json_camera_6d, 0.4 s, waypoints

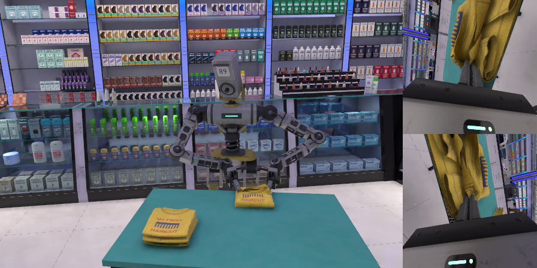R 193 287 1567, 26 54 -80, -9 -81 -58, 2. L 336 289 1541, -38 56 -74, 8 81 58, 4. Base. Camera 679, -3 -97 -24
{"right": {"position": [0.193, 0.287, 1.567], "rotation": [0.963, -0.218, 0.160, -0.088, -0.812, -0.577], "gripper": 0.002}, "left": {"position": [0.336, 0.289, 1.541], "rotation": [-0.921, -0.159, 0.355, 0.083, 0.812, 0.577], "gripper": 0.004}, "base": [0.000, 0.000, 0.000]}

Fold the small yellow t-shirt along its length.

{"right": {"position": [0.193, 0.287, 1.576], "rotation": [0.963, -0.218, 0.159, -0.087, -0.809, -0.581], "gripper": 0.000}, "left": {"position": [0.338, 0.289, 1.547], "rotation": [-0.922, -0.159, 0.352, 0.084, 0.807, 0.584], "gripper": 0.000}, "base": [0.000, 0.000, 0.000]}
